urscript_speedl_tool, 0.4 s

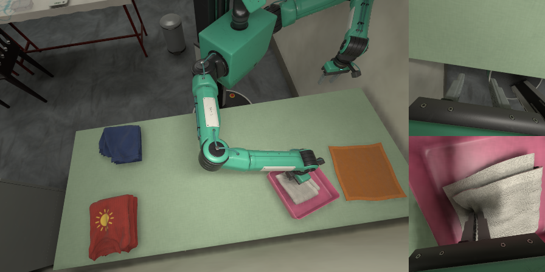R 362 923 177, 4 99 -11, 41 -12 -90, 5. L 577 783 639, 0 100 0, -99 0 -12, 49. Base. Camera 947, -6 91 40, 100 6 0

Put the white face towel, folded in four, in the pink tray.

speedl(in_tool([0.000, 0.018, 0.002, 0.00, 0.00, 0.00]), a=5) # right
rq_move(239) # right
speedl(in_tool([0.000, 0.000, 0.000, 0.00, 0.00, 0.00]), a=5) # left
rq_move(142) # left
set_base([0.000, 0.000, 0.000])
